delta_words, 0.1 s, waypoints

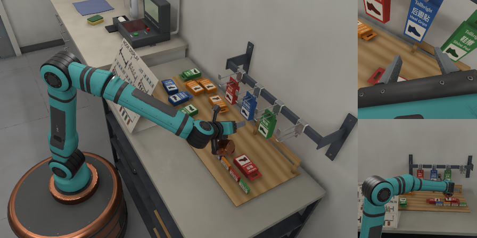R 253 858 883, 70 35 62, 69 -53 -49, 69. Base. Camera 1031, 2 69 73, 100 -3 0

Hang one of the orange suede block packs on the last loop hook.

R left 85 down 41 away 65 tipnear 29 ccw 26 tipright 8 B501499500
